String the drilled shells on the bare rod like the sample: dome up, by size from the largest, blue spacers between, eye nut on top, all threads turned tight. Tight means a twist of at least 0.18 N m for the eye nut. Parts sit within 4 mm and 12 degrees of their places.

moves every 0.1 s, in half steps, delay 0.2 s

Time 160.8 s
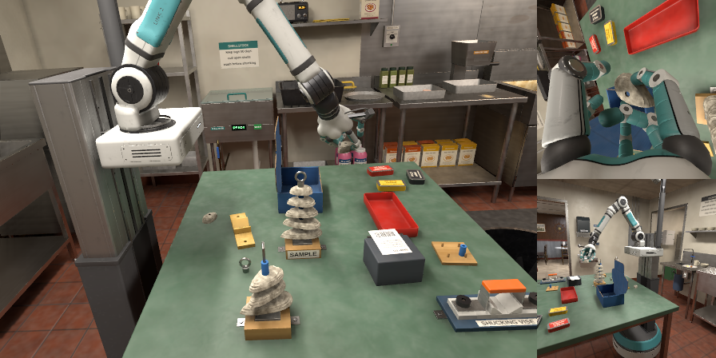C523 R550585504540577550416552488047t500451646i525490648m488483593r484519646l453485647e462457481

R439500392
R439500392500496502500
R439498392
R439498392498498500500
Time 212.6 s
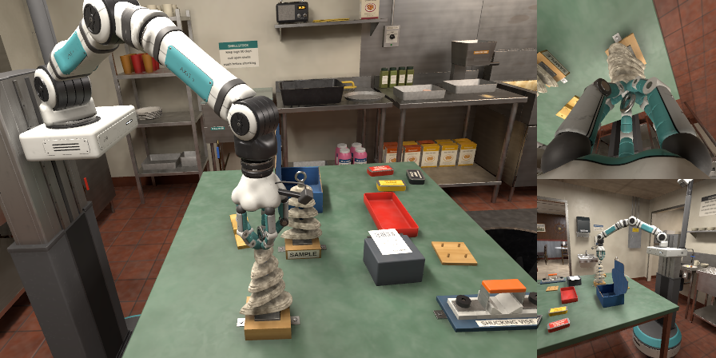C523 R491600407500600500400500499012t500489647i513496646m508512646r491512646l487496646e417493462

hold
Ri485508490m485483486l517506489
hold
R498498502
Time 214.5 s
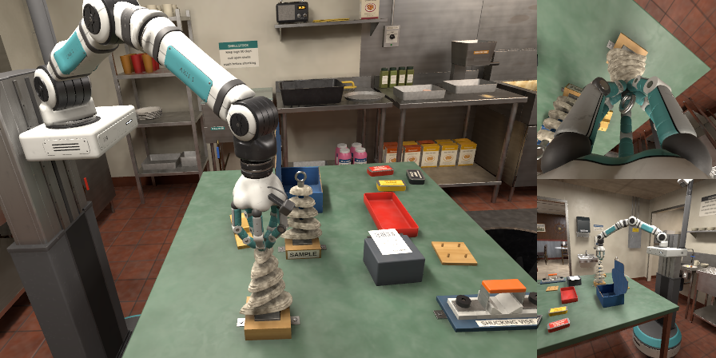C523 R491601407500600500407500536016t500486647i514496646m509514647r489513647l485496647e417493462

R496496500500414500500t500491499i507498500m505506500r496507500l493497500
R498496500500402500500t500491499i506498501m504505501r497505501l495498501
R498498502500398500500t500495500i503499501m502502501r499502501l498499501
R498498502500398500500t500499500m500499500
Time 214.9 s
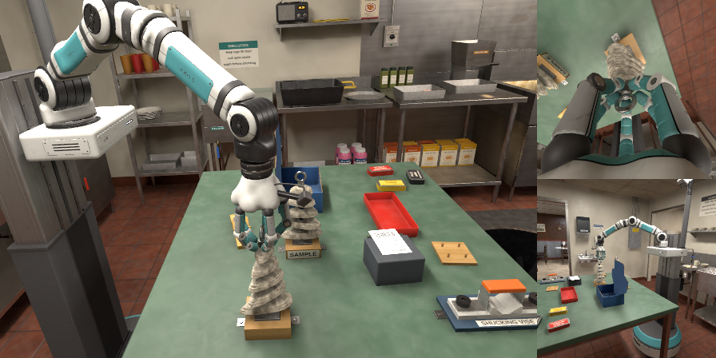C523 R490601407500600500402500482027t500480646i519494645m512518646r487518646l480494646e417493462

R498496502500400500500t500502500m499498500r501498500
R498496502500400500500t500502500
R498498502500398500500
R498498500500398500500
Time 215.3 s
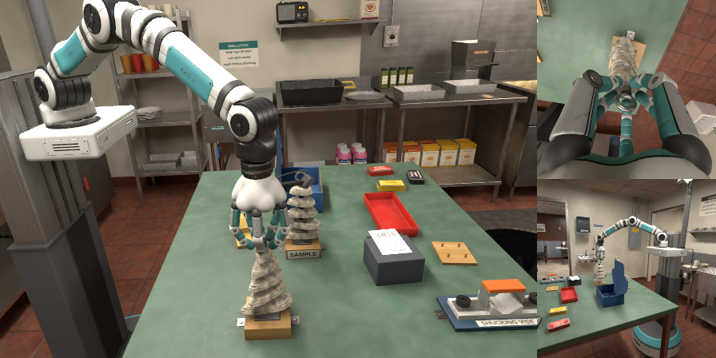C523 R490601407500600500435500424030t500477646i521494646m513518646r487519647l479494647e417493462

R498498500500400500500
R498498502500400500500
R498498502500400500500
R498498502500398500500
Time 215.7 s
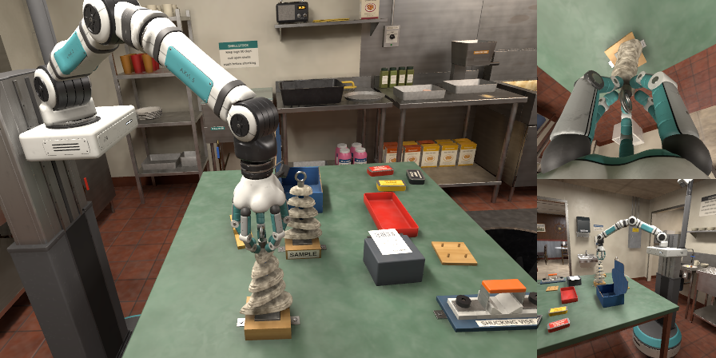C523 R491601407500600500516500401027t500479646i521494646m513517646r487518647l480494647e417493462

R496498502500398500500
R496498502500400500500
R498496500500400500500
R498496502500398500500
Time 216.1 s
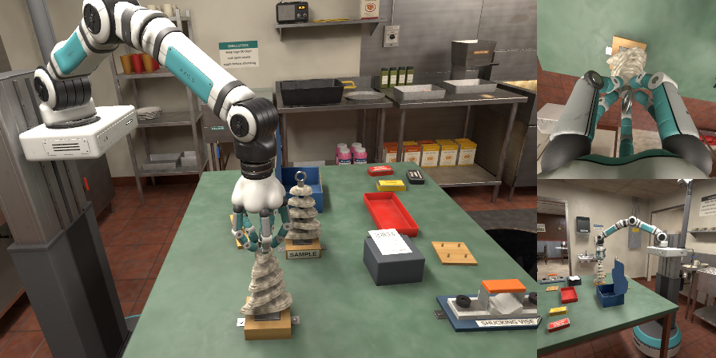C523 R490601407500600500581500441027t500479646i521494646m513517646r487518647l480494647e417493462

R498498502500398500500
R498498502500400500500
R498498502500400500500
R498498502500398500500
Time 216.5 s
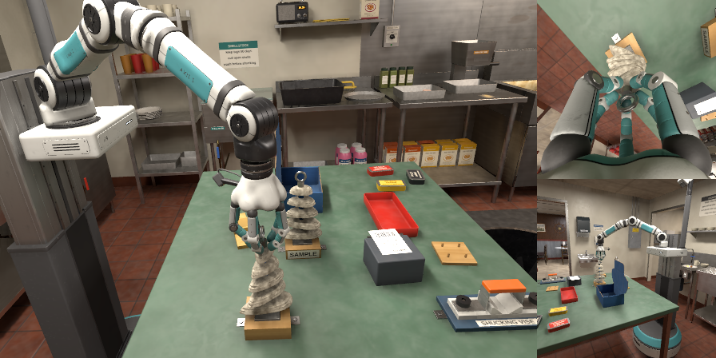C523 R491601407500600500599500514027t500479646i521494646m513517646r487518647l480494647e417493462

R498498502500398500500
R498496502500400500500
R496496502500400500500
R496498500500400500500
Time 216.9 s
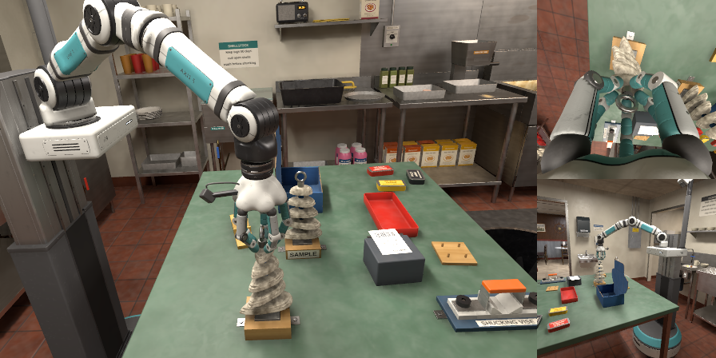C523 R491601407500600500561500579027t500479646i521494646m513517646r487518647l480494647e417493462

R498498500500400500500
R498498502500426498500
R498498502500466498500
hold
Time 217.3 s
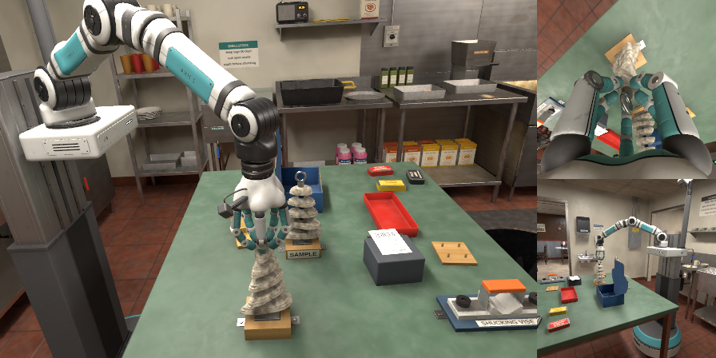C523 R490601407499600500498500600027t500479646i521494646m513517646r487518647l480494647e417494462

hold
Rl501500500
R498498504500502500500t500503500i497501500m498497500r502497500l504501500
R496496504500504500500t500504500i496501500m497496500r503496500l505502500
R496496504500508500500t500504500i496501500l506502500
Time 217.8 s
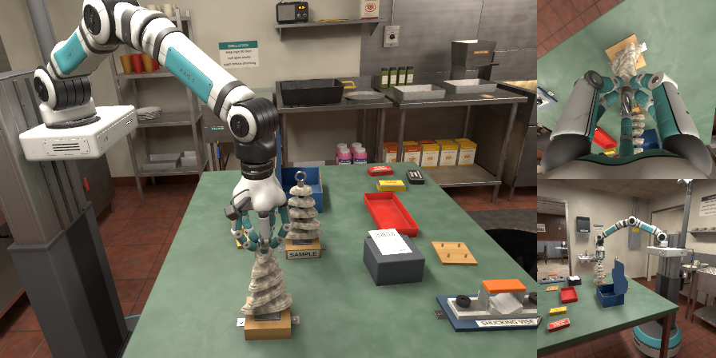C523 R491601407500600500483500599027t500479646i521494646m513517646r487518647l480494647e417493462

R498498502498510500500t500505500i496501500m497496500r503496500l506502499
R498498502500512500500t500504500i496501500m497496500r503496500l506502499
R498498502500518500500t500505500i496501500m497496500r503496500l501500499
R496498500500530500500t500499500i495501500m500500499r503496500
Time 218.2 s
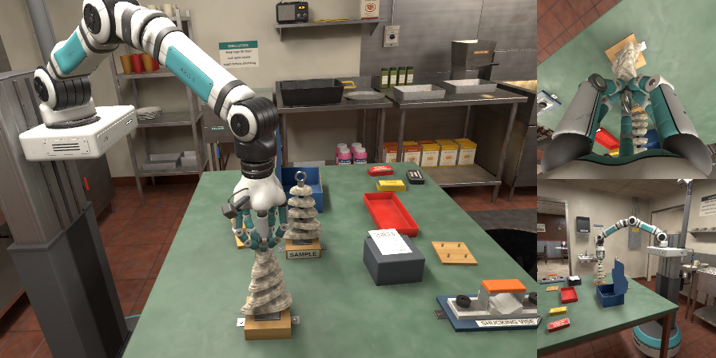C523 R491601407500600500488500599018t500483646i517495646m510514647r490514647l484495647e417493462

R496498502500544500500t500501500i499500500m498498499r501498499l503501499
R498500502500568500500t500507496i493503495m494492494r505492494l511503494
R498498500500590500500t500513493i487505491m489486491r509486489l518505490
R498498500500600500500t500516491i482507488m488484488r511481487l522506487
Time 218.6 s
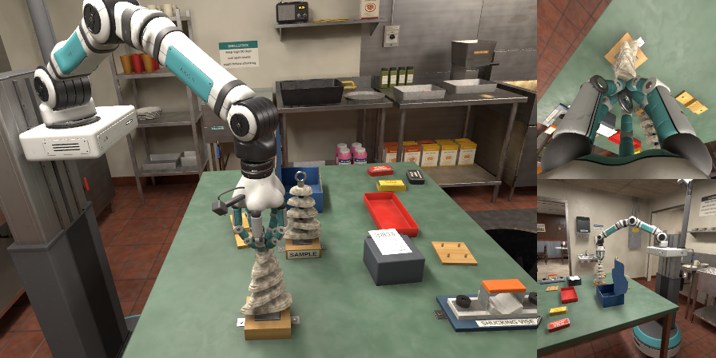C523 R490601407500600500518500598015t500484647i514495647m509512647r492512648l485496647e417493462

R498496500500602500500r509482487
R498496502500600500500t500514492i484508489r508481488l520504488
R496496502500600500500
R496496502500602500500
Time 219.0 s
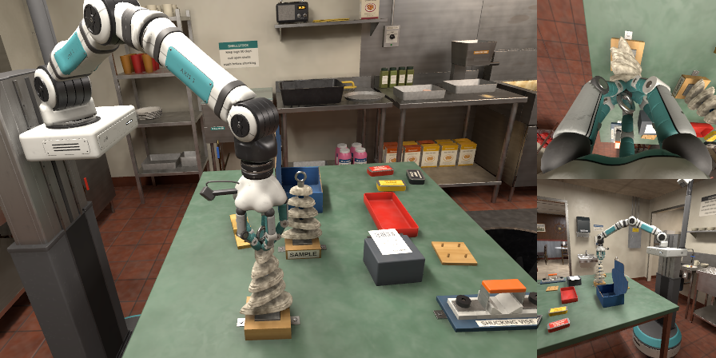C523 R491601407500600500581500559012t500486646i513494646m508510646r494512646l487497647e417493462

R498496500500602500500
R498496502500602500500
R498496502500602500500i484509489m488486489r507480488l521503488
R498496502500600500500
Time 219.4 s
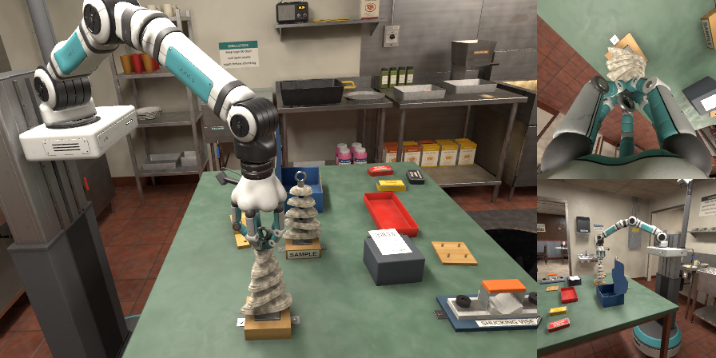C523 R491601407500600500599500486012t500486646i513494646m508510646r494512646l487497647e417493462

R498496502500600500500
R496496502500602500500i484509489r506480487l521503487
R496496502500602500500
R498496502500602500500
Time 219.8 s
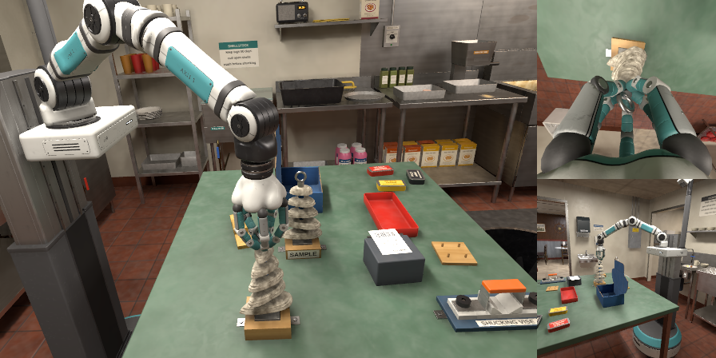C523 R491601407500600500561500421012t500486646i513495646m508511646r493512647l487496647e417493462

R498496502500602500500
R498496502500600498500
R496496502500600498500
R496496502500602500500
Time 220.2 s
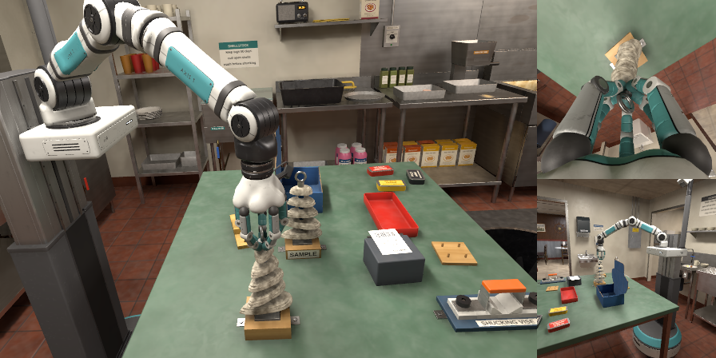C523 R491601407500600500497500400012t500486646i513495646m508511646r493512646l487496647e417493462

R498496502500602500500t500514491i485510489r506479487
R498496502500602500500
R498496502500602500500
R498496502498600500500i484508489m490486490r506480487l521505486
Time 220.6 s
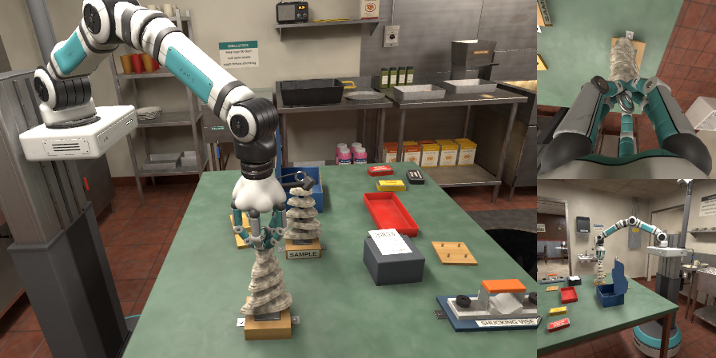C523 R491601407500600500422500438012t500486646i513495646m507511646r492511646l487496647e417493462

R498496502498600500500
R498496502500602500500i483505490m493483490r509482488l519509487
R498494502500594500500t500514492i483503490m494482490l518511488
R498494500500558500500m495482490r510483488l518512488
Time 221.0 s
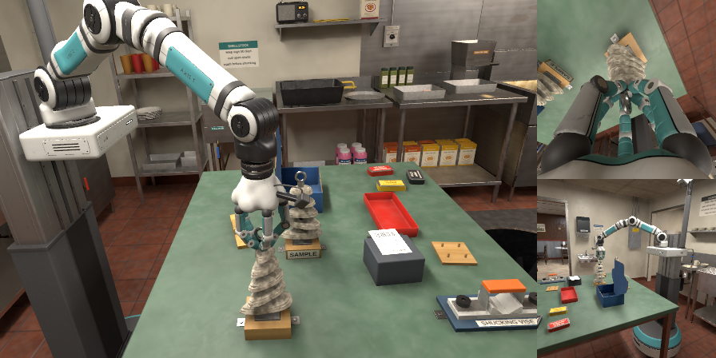C523 R491601407500600500400500501012t500486646i514499646m505513646r490509646l489492646e417493462

R498496502500520500500
Ri482503489m495482489l518512486
hold
Rt500511494i486502492m494487492r508487491l514509490
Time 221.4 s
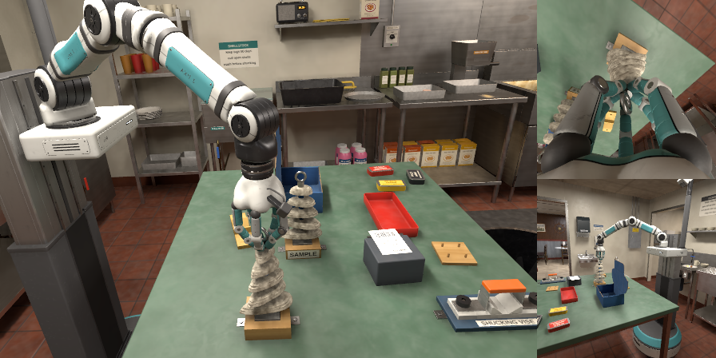C523 R491601407500600500411499545011t500486646i514498646m506512646r491509646l488494647e417493462

Rt500504498i495501497m498495497r503495497l505503497
R498496500498496498500t500499500i501500500m500501500r499500500l500500501
R498496500498488498500r499500500l499500500
R496496502500482500500t500499500i501500500m501500500r499500500
R496498502500468500500m501500499r500500499l499500499
R498498502500450500500t500497499i503499499m502501499r499502499l498500499
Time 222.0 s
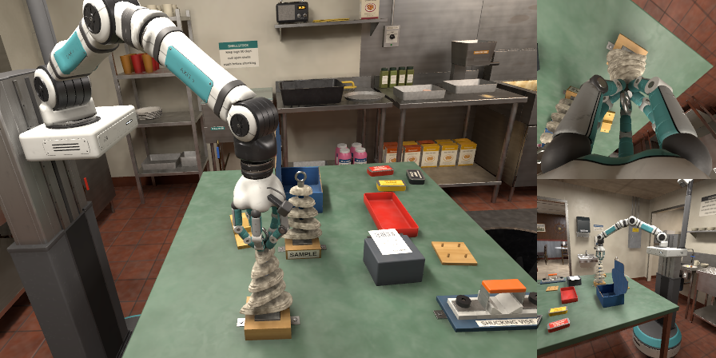C523 R491601407500600499409500541015t500484647i515497646m506514647r490511647l486493648e417493462

R498498502500426500500t500494500i505497500m505504499r497506499l493499499
R498498502500408500500t500495500m506504500r497507499l493500499
R496498500500402500500i503497501m504503500r498505500l495500500
R496498500500400500500m502501501r500503501l498501501
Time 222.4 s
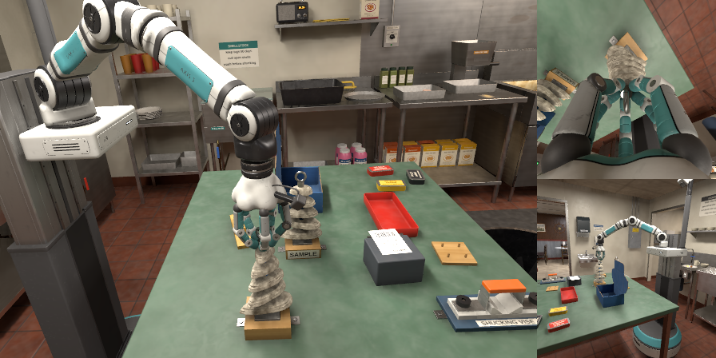C523 R491601407500600500400500503019t500482646i517497646m508515646r488512646l484492646e417493462

R498498502500400500500r501501501
R498498502500400500500l500501500
R498498502500400500500
R498496502500400500500
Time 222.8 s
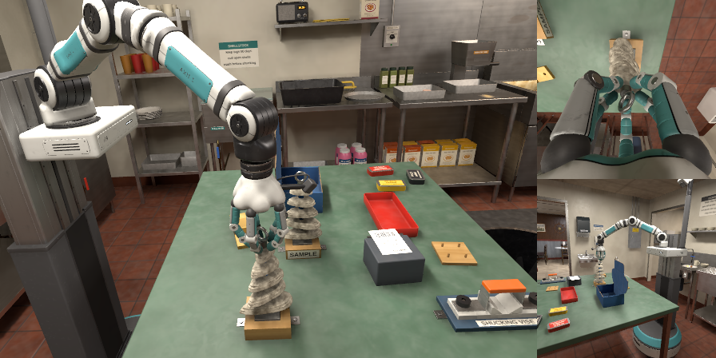C523 R490601407500600500419500441028t500479646i520494646m512518646r487518646l479493647e417493462

R498496502500400500500
R498498502500400500500
R496498502500400500500
R498498502500398500500
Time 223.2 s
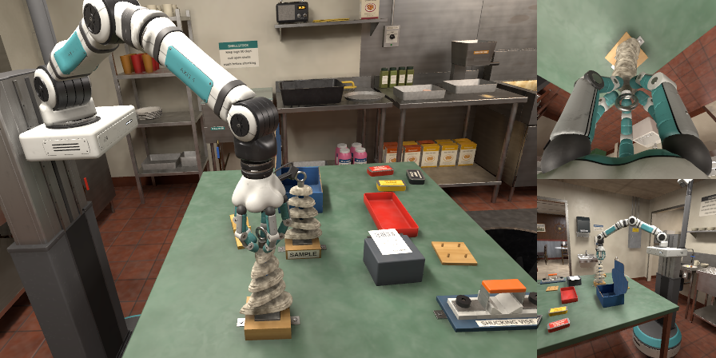C523 R491601407500600500483500401027t500479646i520494647m512518647r487518647l479493646e417493462

R498496500500398500500
R498498500500400500500
R498498502500400500500
R498498502500400500500
